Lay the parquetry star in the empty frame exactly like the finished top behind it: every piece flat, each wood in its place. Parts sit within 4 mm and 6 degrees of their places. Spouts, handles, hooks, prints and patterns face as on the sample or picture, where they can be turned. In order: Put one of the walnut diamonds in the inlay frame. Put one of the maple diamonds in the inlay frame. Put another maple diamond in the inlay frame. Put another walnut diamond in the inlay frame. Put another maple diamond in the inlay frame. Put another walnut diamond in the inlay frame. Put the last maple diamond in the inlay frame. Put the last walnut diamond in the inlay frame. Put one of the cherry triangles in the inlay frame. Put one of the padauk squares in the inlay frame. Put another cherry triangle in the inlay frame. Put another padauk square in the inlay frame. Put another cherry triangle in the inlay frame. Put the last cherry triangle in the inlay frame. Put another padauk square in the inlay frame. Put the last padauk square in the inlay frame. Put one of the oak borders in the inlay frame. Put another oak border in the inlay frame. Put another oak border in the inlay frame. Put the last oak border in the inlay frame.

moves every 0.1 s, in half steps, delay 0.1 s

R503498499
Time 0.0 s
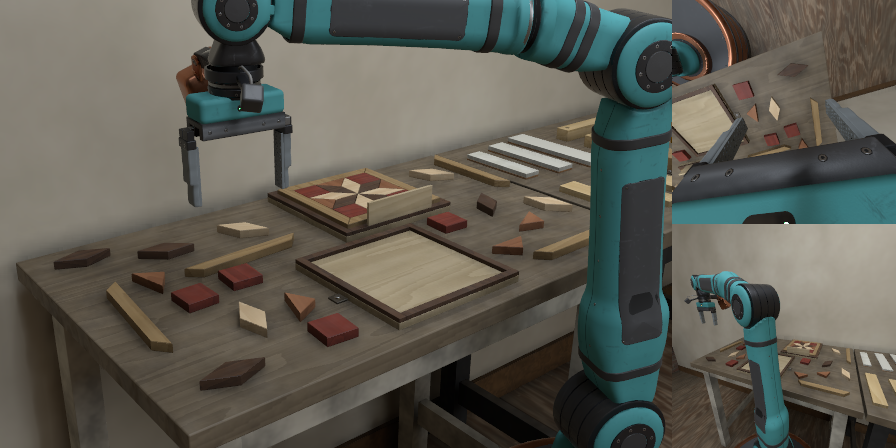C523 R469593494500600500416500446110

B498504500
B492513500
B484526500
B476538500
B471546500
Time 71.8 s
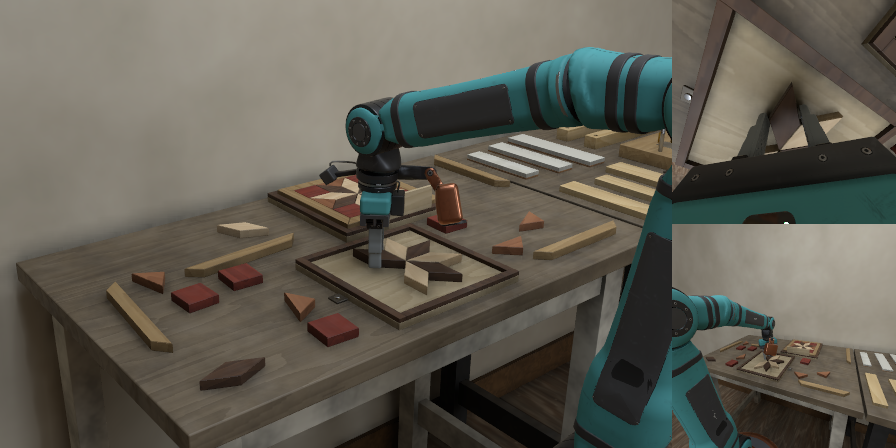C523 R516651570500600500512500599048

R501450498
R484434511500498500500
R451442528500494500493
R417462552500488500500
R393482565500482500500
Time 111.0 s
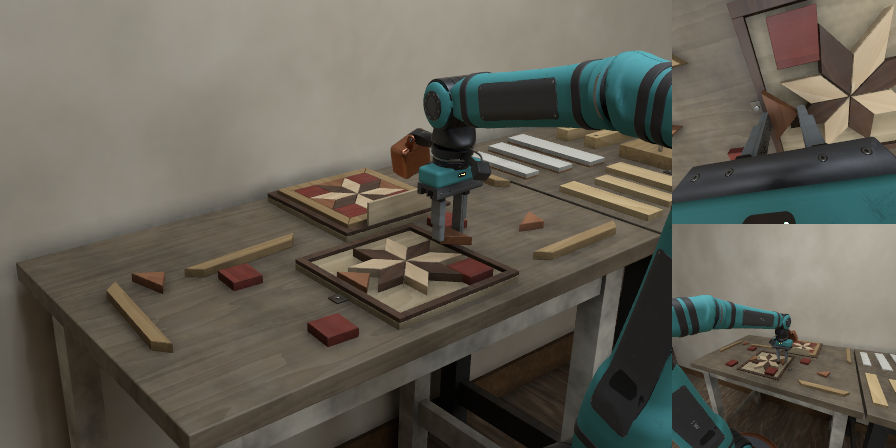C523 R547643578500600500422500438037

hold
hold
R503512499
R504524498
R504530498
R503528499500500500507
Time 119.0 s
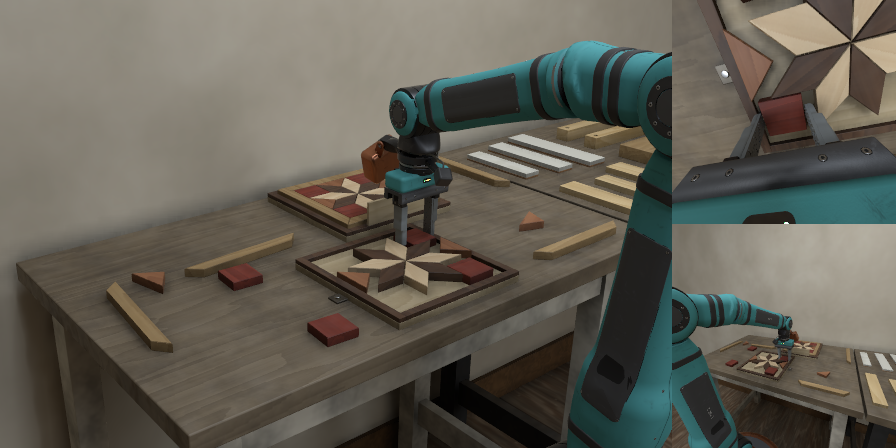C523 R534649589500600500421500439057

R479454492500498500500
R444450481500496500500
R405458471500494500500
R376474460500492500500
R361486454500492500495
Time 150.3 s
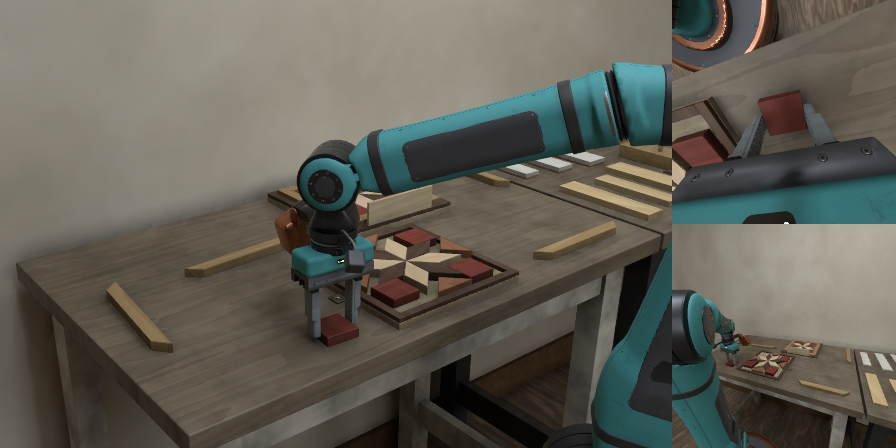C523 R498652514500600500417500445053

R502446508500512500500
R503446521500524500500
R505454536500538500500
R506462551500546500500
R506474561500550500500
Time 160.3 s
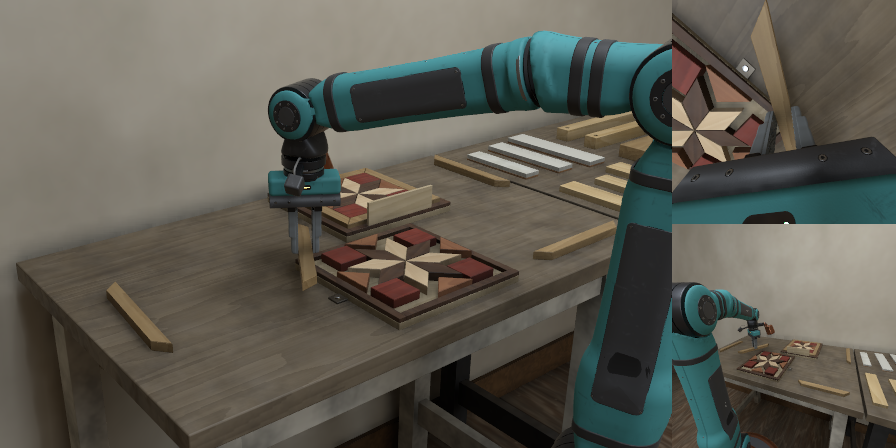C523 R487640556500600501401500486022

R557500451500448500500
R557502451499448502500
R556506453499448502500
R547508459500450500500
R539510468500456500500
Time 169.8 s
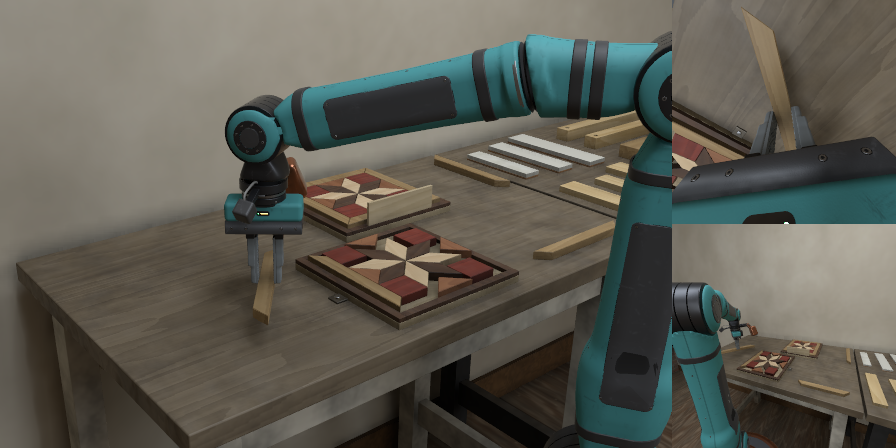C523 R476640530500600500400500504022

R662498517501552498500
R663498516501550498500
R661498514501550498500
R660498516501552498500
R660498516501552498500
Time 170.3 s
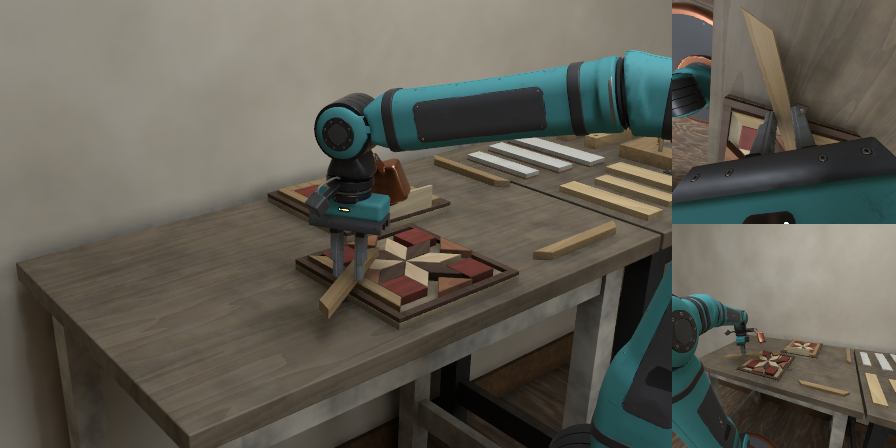C523 R507641533499600500407499538022

R660498516501552498500
R658500515501552498500
R656502516501550498500
R636508513501548498500
R610512510501544498500
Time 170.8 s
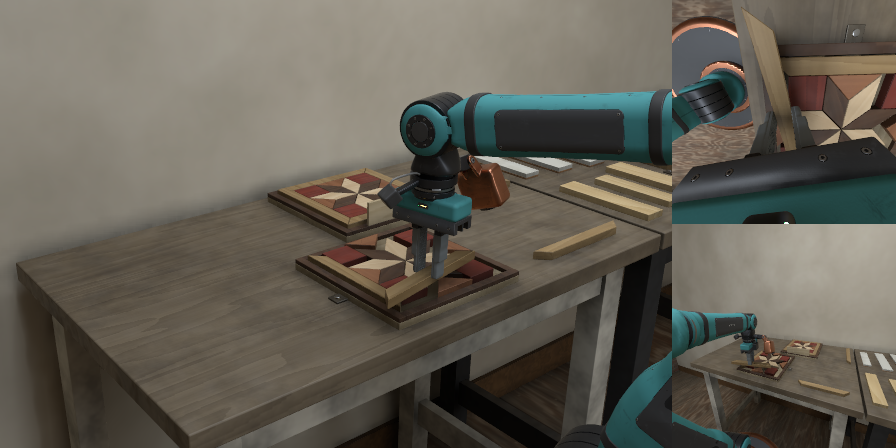C523 R537641537499600500426499567022

R572510505499532497500
hold
hold
R503500502501502498500
hold
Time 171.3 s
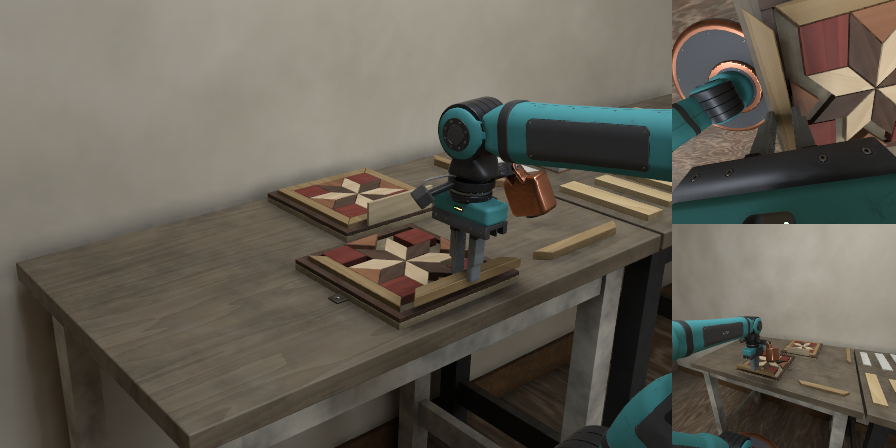C523 R549643538500600500438500579022

R500498500
R500500500
R498510499
R496520502
R490522508
R485516516
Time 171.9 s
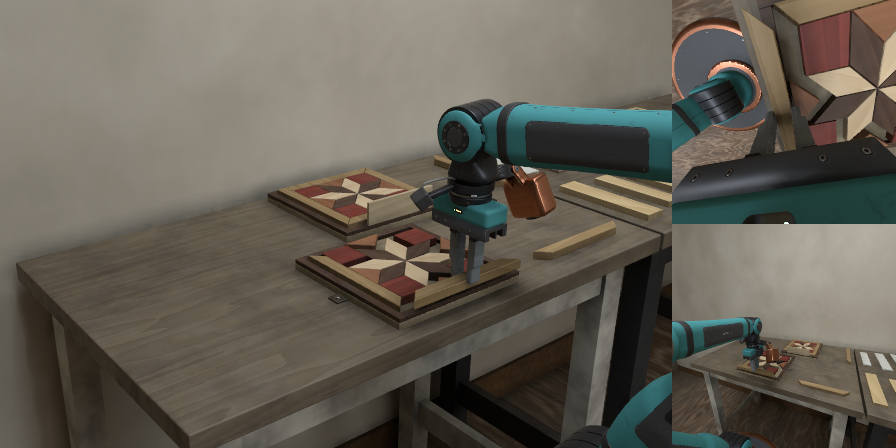C523 R549643538500600500438500579022

R481508523
R481504526
R483502523
R487500518500500500507
R492504509
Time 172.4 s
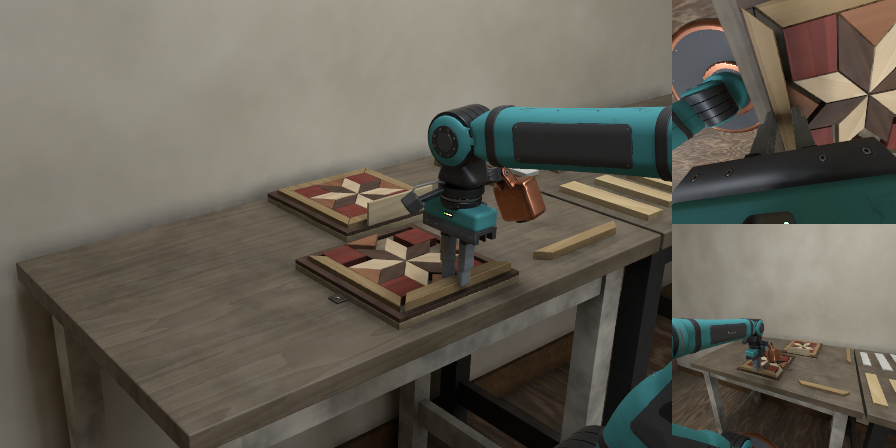C523 R545646542500600500438500579022

R495508504
hold
R500504500
hold
hold
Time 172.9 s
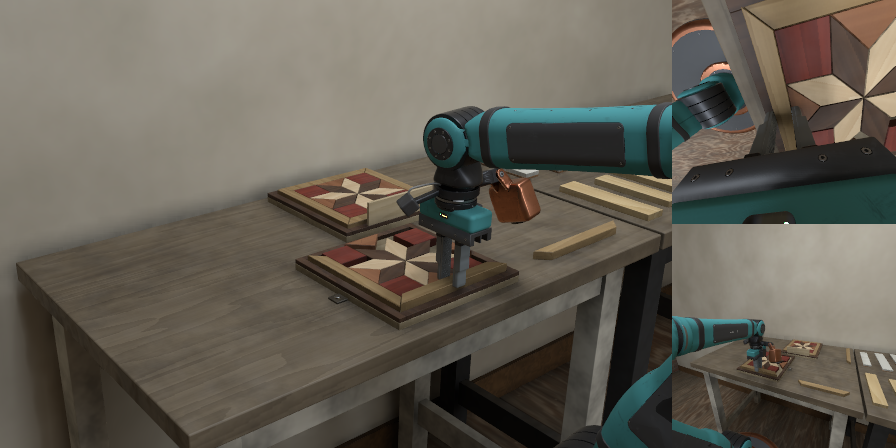C523 R544648543500600500438500579023

hold
hold
hold
R498500499
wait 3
R500500500500500500510
hold
R500496500
R501482498
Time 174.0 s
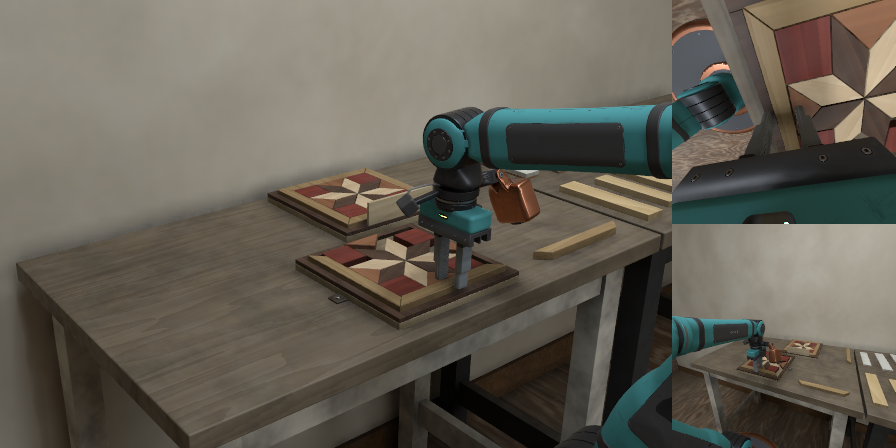C523 R544648543500600500438500579033

R505466503
R529460521500500500493
R558462546
R584476565
R595486574500500500511
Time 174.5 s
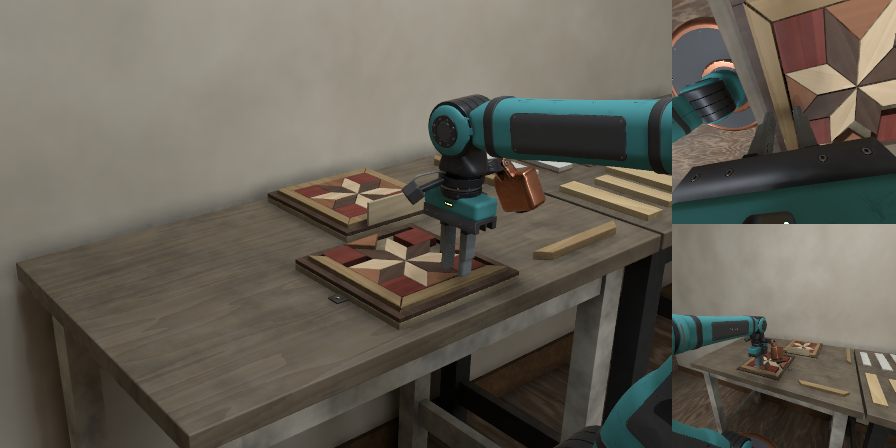C523 R547643546500600500438500579026

R601494580
R604498582
R609498586
R614498589
R618500591
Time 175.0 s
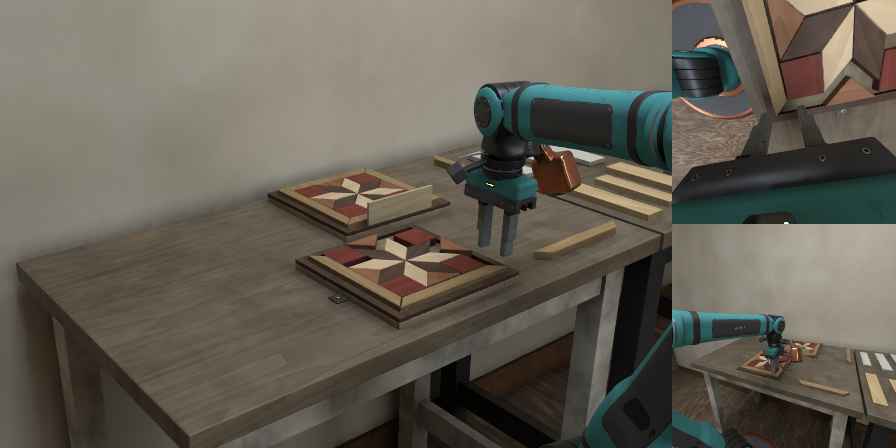C523 R564641559499600499438500579037

R619500592
R619500592
R619500592
R621500593
R621504593501498498500
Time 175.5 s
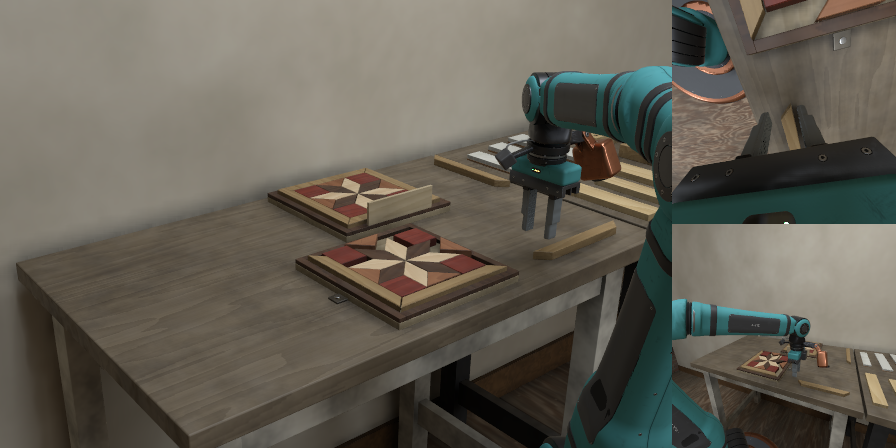C523 R588641579499600499438500579037

R611510587
R593520570
R568520550
R541514528
hold
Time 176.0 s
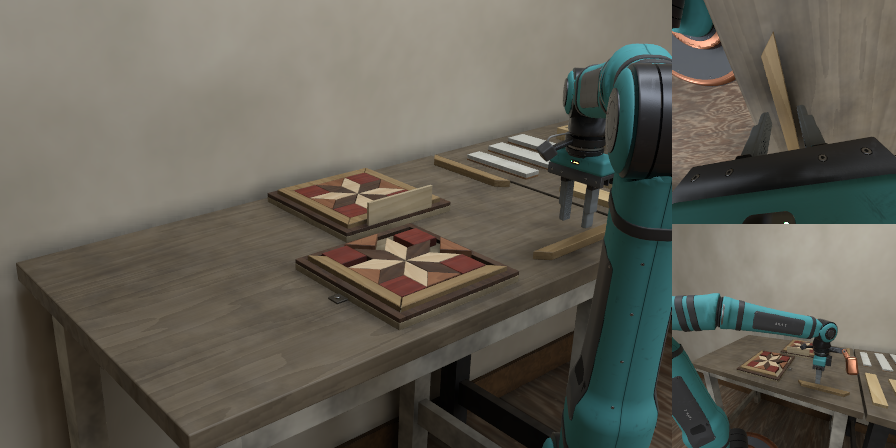C523 R606643594499600499438500578037

hold
hold
hold
R499514497
R500530496
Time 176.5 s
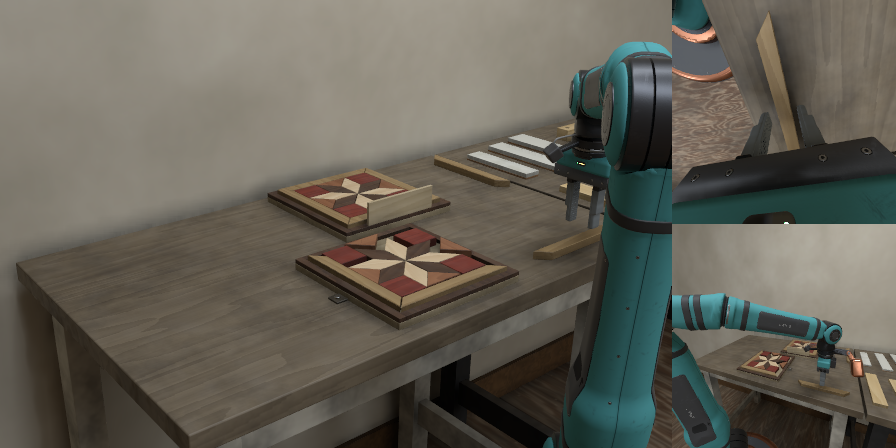C523 R610644596500600500438500578037

R500540496
R502540497
R501528498
R501516498
hold
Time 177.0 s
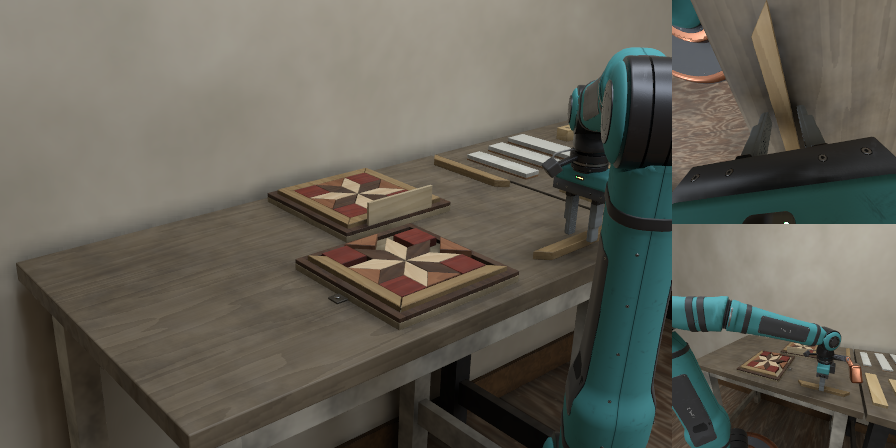C523 R610651596500600500438500578037

hold
hold
R501498498501500498463
hold
hold
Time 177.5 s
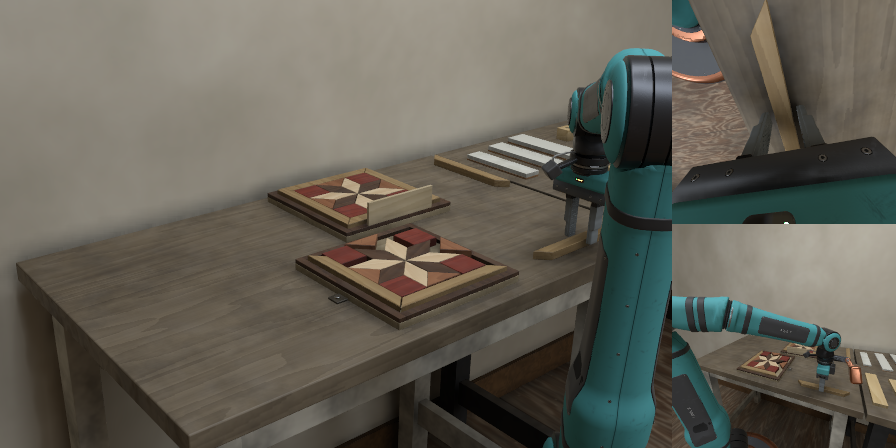C523 R610652596500600500438500578025

hold
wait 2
R499478497
R494460498
R471440498
R439434495
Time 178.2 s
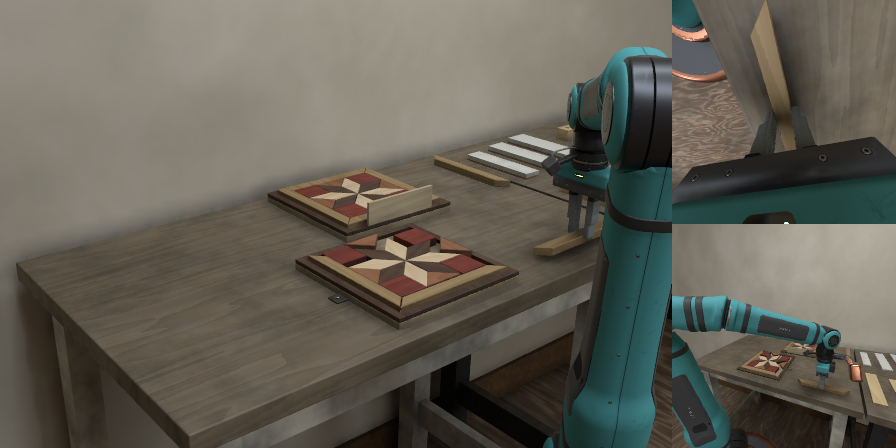C523 R610649596501600500438500578022

R405446492
R382464489
R367482489501500503500
R360492489
R355496489
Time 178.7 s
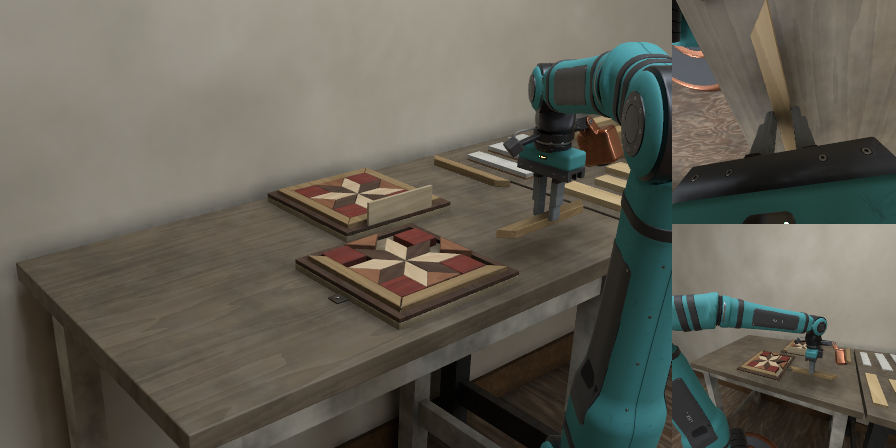C523 R590641595501600500438501578022

R355496489
R355498489
R355498489
R353500490
R353500490
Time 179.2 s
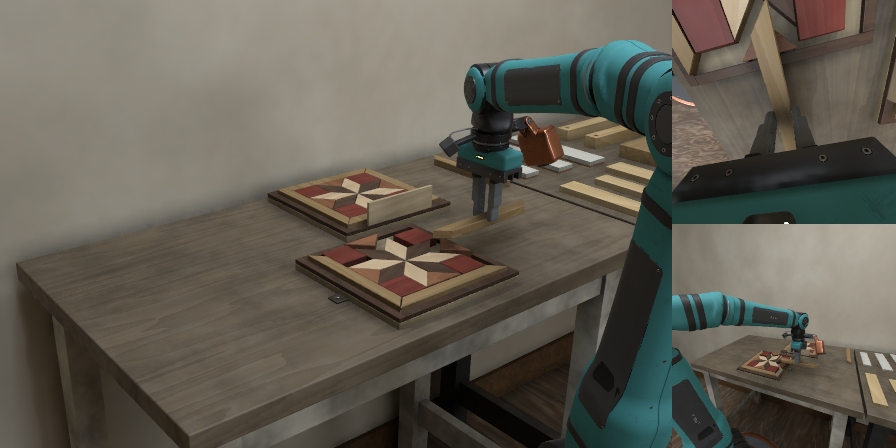C523 R563640593501600500438500578022

R353498490
R355498489
R355498489499502502500
R355500489
R355502489
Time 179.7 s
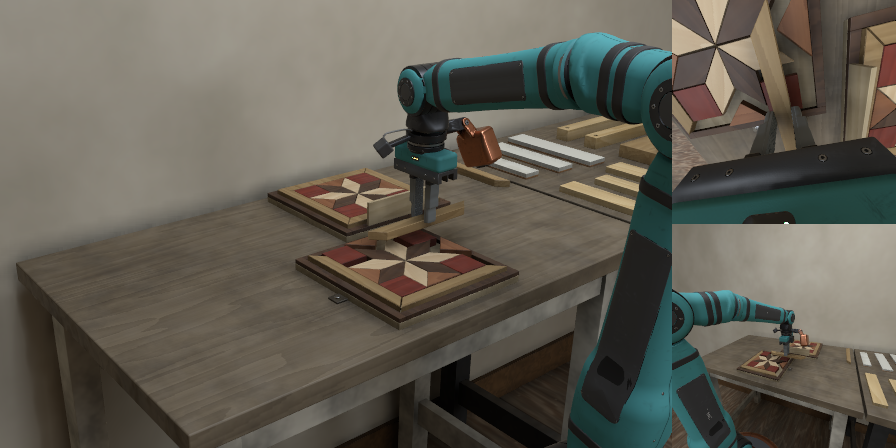C523 R535640591501600500438500579022

R358504488
R376510490
R398514492
R435512494
R464506496
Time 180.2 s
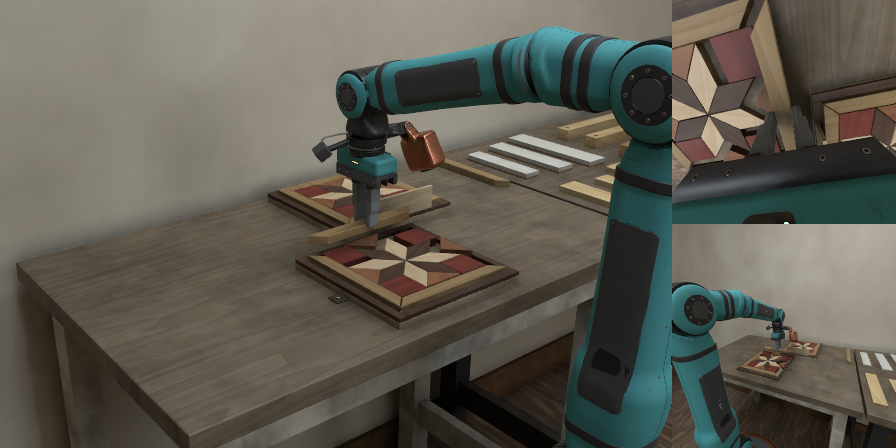C523 R511642590501600500438500579022

hold
hold
hold
hold
R503508499
R507518497
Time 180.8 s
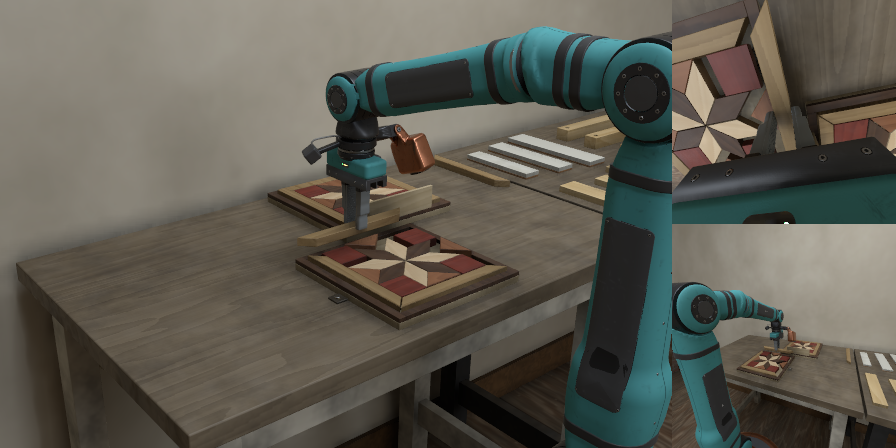C523 R507643589500600500438500579022

R511520490
R516516482
R520508475
R522502473
R519500477
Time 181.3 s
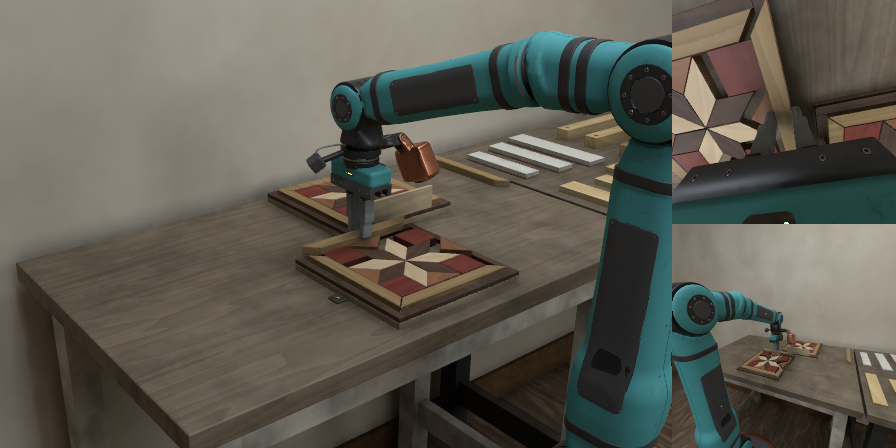C523 R510646587500600500438500579022

R513500482500500500507
R509504489
R504508493
hold
hold
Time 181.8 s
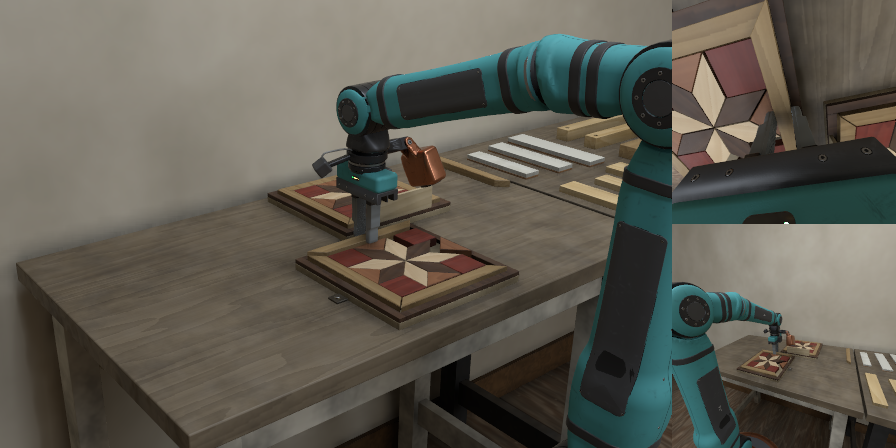C523 R512647584500600500439500579023

hold
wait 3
R501498498500500500510
hold
R501490498
R503472499
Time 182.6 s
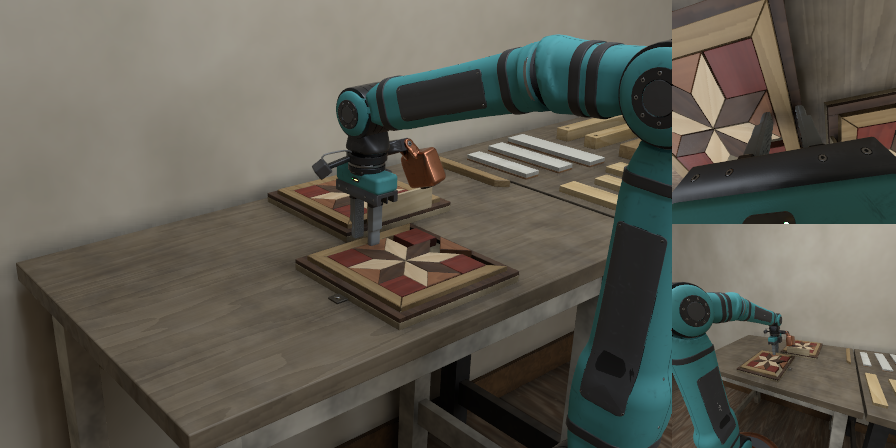C523 R512648584500600500438500579033

R513448506500494500500
R536426518500482500493
R561422539500470500500
R590438559500460500500
R606460579500454500511
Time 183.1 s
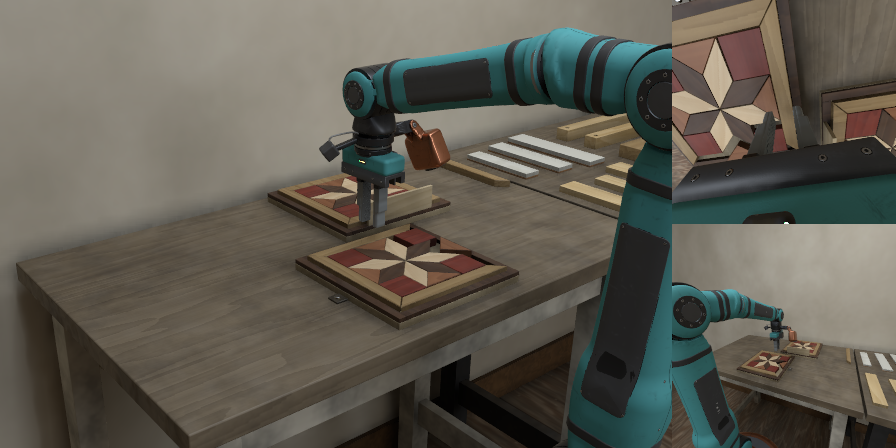C523 R516639587500600500433500574026

R611480594500450500500
R608492606500450500500
R603496615501450498500
R597500623503450499500
R589498629503450499500
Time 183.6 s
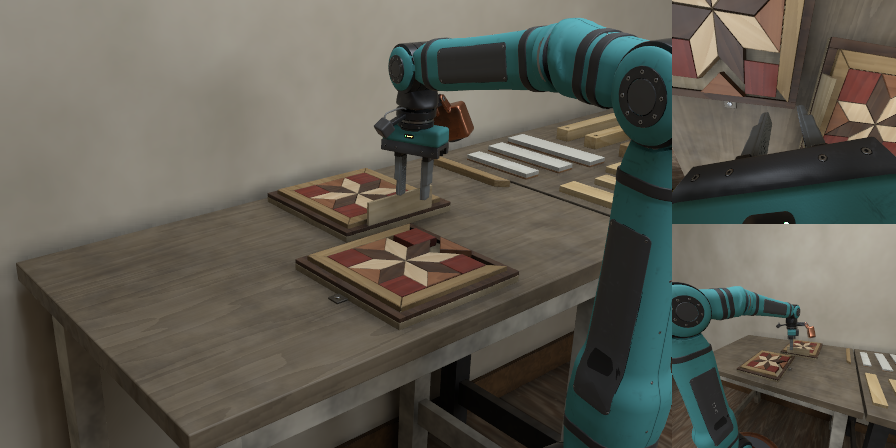C523 R533634602499600499415500552037

R580500636503450499500
R570500639501450498500
R564500642501450498500
R560500645501450498500
R555500646503450499500
